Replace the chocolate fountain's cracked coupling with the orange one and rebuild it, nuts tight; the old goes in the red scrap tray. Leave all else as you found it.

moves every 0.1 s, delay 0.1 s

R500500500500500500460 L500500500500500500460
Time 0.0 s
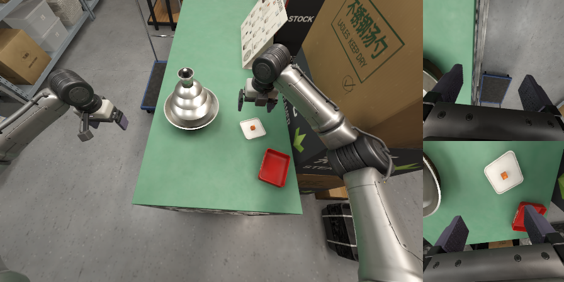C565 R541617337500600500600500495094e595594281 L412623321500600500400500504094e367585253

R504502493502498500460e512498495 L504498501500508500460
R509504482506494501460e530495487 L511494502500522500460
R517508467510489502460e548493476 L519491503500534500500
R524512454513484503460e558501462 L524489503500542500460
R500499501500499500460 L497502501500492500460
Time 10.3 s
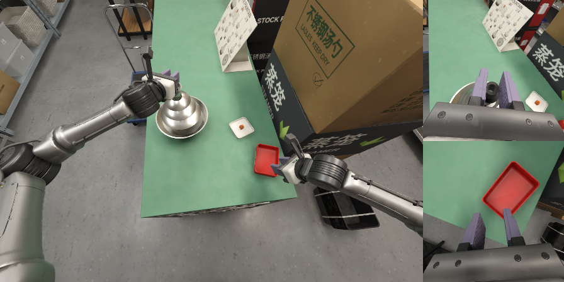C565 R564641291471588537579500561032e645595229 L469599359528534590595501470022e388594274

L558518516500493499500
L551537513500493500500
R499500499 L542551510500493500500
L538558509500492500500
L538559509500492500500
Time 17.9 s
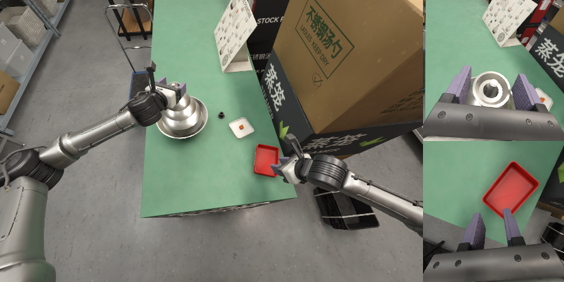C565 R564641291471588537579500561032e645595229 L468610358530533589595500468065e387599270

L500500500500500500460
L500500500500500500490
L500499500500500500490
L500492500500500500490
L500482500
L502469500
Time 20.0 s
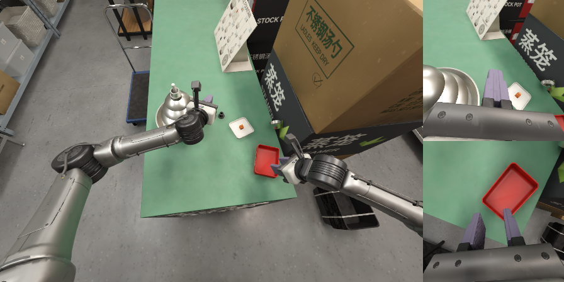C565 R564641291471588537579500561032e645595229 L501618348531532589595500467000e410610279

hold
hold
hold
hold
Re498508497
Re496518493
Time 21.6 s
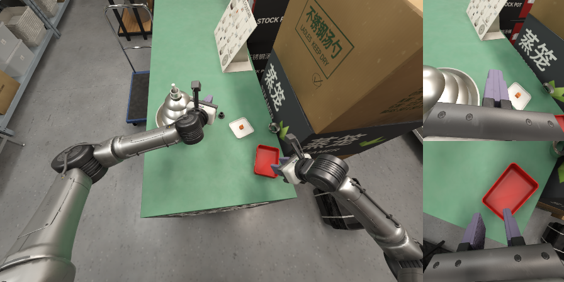C565 R564641290471588537579501561032e632623218 L501618348531532589595500467000e410610279

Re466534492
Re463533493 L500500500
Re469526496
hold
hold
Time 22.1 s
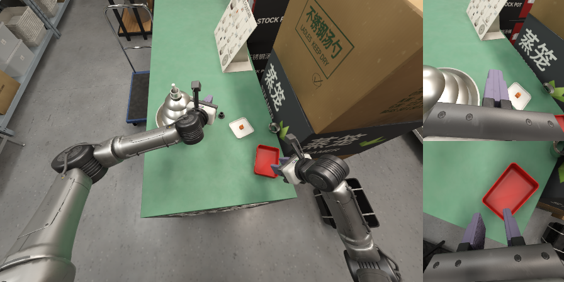C565 R564641290471588537579501561032e616640214 L501618348531533589595500467000e410610279

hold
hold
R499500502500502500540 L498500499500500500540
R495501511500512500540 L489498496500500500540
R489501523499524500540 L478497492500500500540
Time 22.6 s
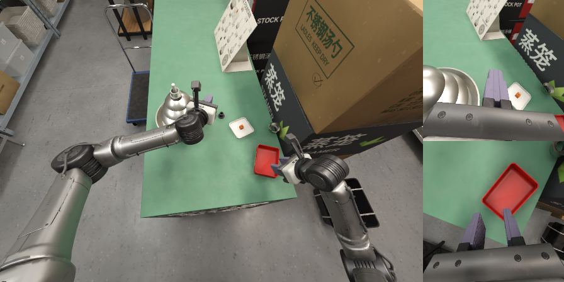C565 R564640291472588537580500560032e614641214 L501618348531532589595500467000e410610279

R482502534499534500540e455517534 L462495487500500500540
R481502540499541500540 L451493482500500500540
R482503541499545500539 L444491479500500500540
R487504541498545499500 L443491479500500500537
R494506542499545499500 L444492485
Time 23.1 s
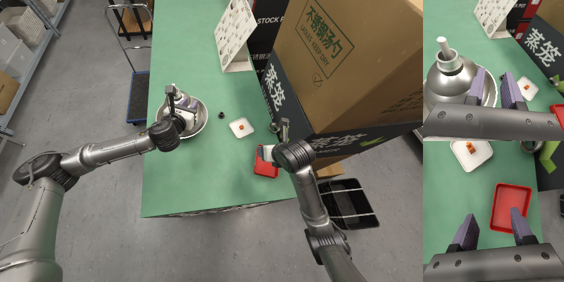C565 R556642308498589545600501502058e592648231 L481615339531532589595500467033e390605269

R501509543499545499500 L450494495
R510512543500545500500 L473498514
R519514543500545500500 L497501531
R527517544500545499500 L511503534
R530520543500543499500 L510502526500499500500
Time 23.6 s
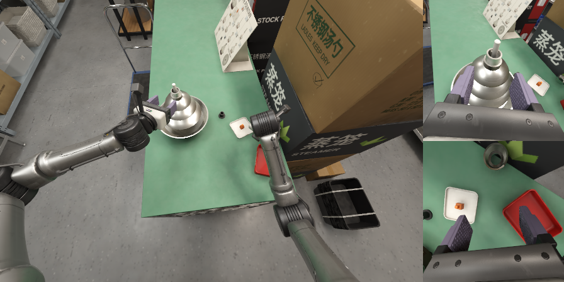C565 R557647330531590530569500428079e569644249 L462613341531532589595500467061e377598260

R529526534500535500500e490476531 L504502513
R529528524501527500500
R528526515501518499500
R521520510501511500500
R512512505500506500500 L500500500
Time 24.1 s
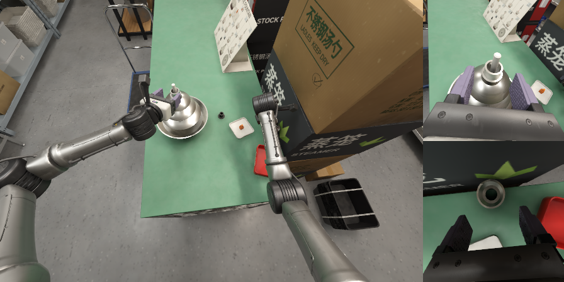C565 R572660346543590508518500402079e563633263 L464614348530532590595500468061e380599264

R505504502500502500500
R501501500
hold
hold
R500500500
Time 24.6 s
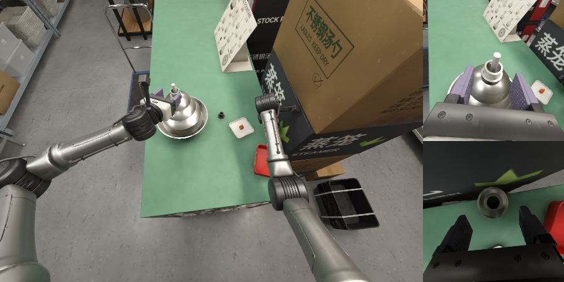C565 R575662348544590506513500401079e564632265 L464614348530532590595500468061e380599264

R503504500
R509512501
R514518502
R515520502
R512518501
R508516500
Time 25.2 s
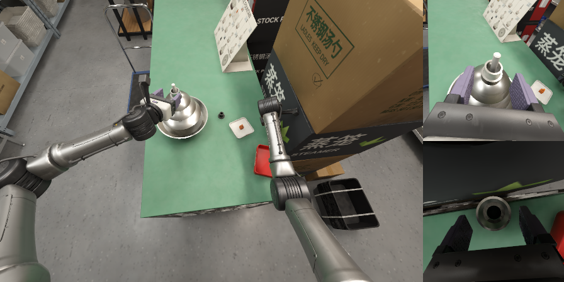C565 R580669349544590505513500401079e566632265 L464614348530532590595500468061e380599264

R504511500
hold
hold
hold
hold
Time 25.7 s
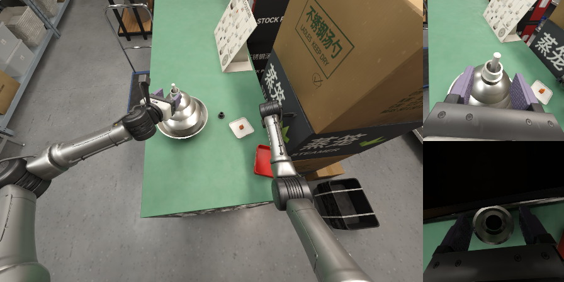C565 R582674349544590506513500401079e566632265 L464614348530532590595500468061e380599264

R500500500500500500460
R500500500500500500460
R500500500500500500460
hold
R500500500500500500460
R500500500500500500460
R500500500500500500490
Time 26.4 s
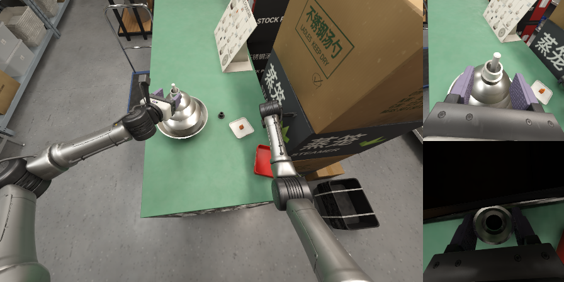C565 R582674349544590506513500401057e567632265 L464614348530532590595500468061e380599264

R500500500500500500490
R498497500500500500490
R494491500
R489482499
R483473498
R476469498500497500500
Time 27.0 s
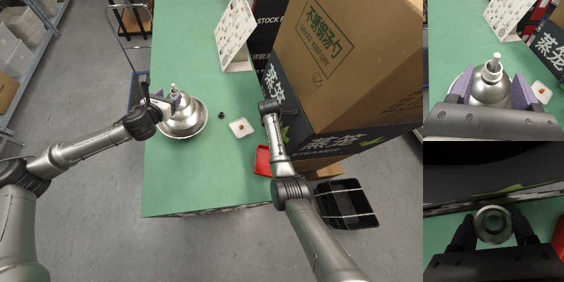C565 R579668348544590506513500401057e566632264 L464614348530532590595500468061e380599264

R470469497500491500500
R466475496500482500500
R463485495500473500500e499511488
R462493494500467500500
R463498494499465500500
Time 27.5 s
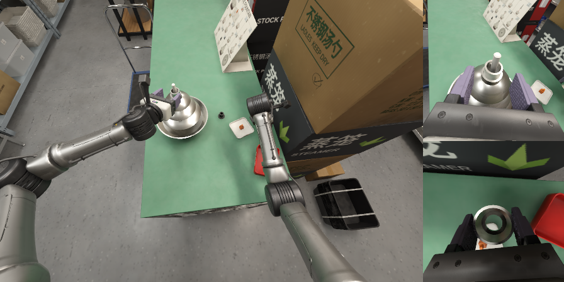C565 R561656346540590519543500410057e562635261 L464614348530532590595500468061e381599264

R462500495499464500500
R460501496500464500500
R457503496500465500500
R455506497500466501500
R454509498500468501500
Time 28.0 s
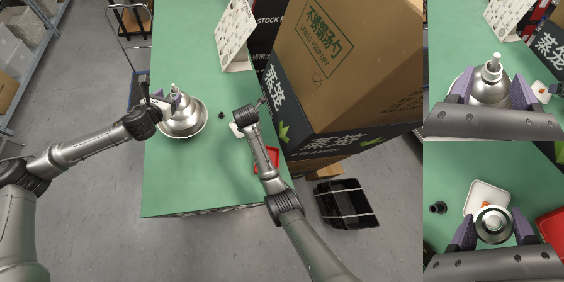C565 R540656343521590539589499454057e562640255 L464614348530532590595500468061e380599264

R455512499500470500500
R456513499500472500500
R456514500500473501500e495498503
R464518500500479501500e496498502
R480525500500488500500
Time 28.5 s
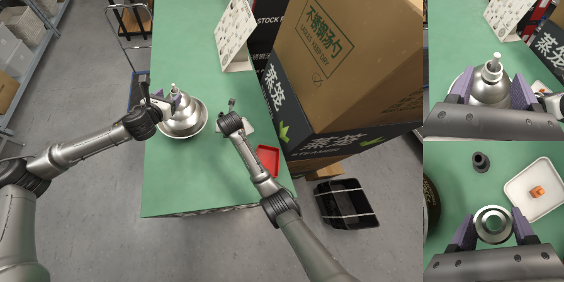C565 R516663342498590544600500506057e560641254 L464614348530532590595500468061e381599264

R492526499500495500500
R498522499
R500513500
hold
hold
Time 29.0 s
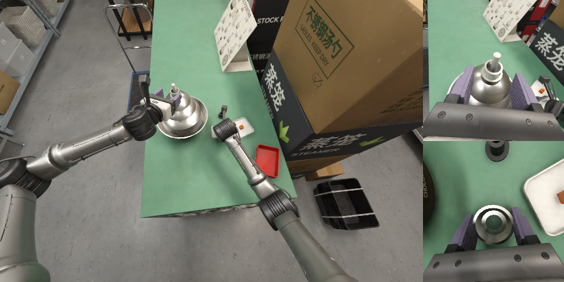C565 R513673342495590543599500513057e558642253 L464614348530532590595500468061e381599264

R500500500
hold
R500500500500500500517
hold
hold
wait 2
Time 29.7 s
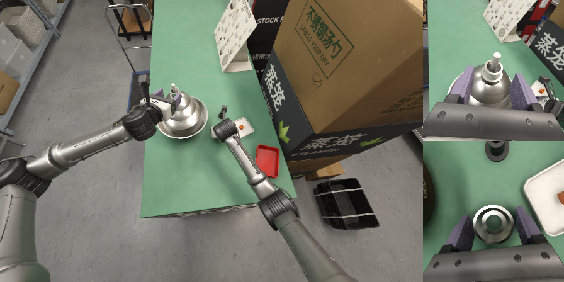C565 R513673342495590543599500513073e558642253 L464614348530532590595500468061e380599264

hold
R500494499
R500483496
R503472492500499500500
R507464486500498500500
